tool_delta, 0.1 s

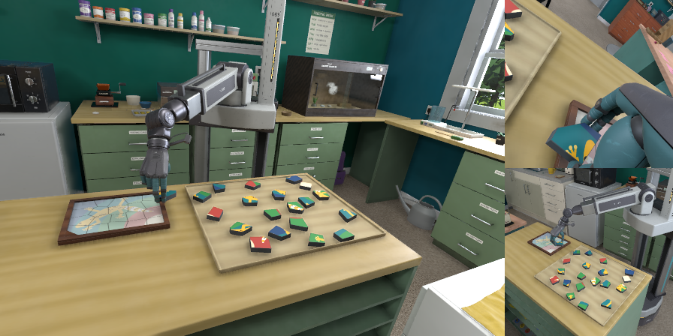R -237 423 753, 0 100 1, 14 1 -99, 43, tips 15 16 122, 23 73 123, 6 74 123, -8 29 64, -17 31 57. Base. Camera 490, 4 38 92, 100 -9 0

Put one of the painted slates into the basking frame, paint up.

R473513500500499520485t501511498i500494499m500493499r500500500l501500501 B500500500
